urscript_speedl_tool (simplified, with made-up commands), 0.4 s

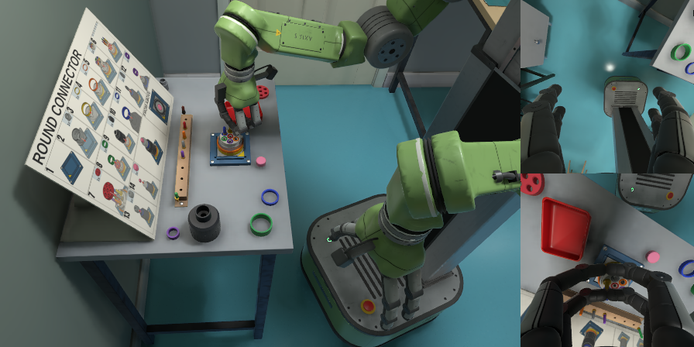R -26 687 632, -3 100 -1, 54 1 -84, 0, tips 18 -8 130, 18 5 130, -18 6 126, -18 -7 126. L 188 573 234, 0 100 0, -40 0 92, 126, tips 18 74 147, 18 -74 147, -18 -74 147, -18 74 147. Base. Camera 749, 3 81 58, 100 -4 0

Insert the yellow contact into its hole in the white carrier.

right: speedl(in_tool([-0.009, 0.000, -0.052, 0.00, 0.00, 0.00]), a=5)
right: rq_move(255)
right: set_thumb([0.000, -0.012, 0.002])
right: set_index([0.000, 0.015, 0.003])
right: set_middle([0.000, 0.016, 0.003])
right: set_ring([0.000, -0.012, 0.002])
left: speedl(in_tool([0.002, 0.001, 0.001, 0.00, 0.00, 0.00]), a=5)
left: rq_move(0)
left: set_thumb([0.000, 0.000, 0.000])
left: set_index([0.000, 0.000, 0.000])
left: set_middle([0.000, 0.000, 0.000])
left: set_ring([0.000, 0.000, 0.000])
set_base([0.000, 0.000, 0.000])
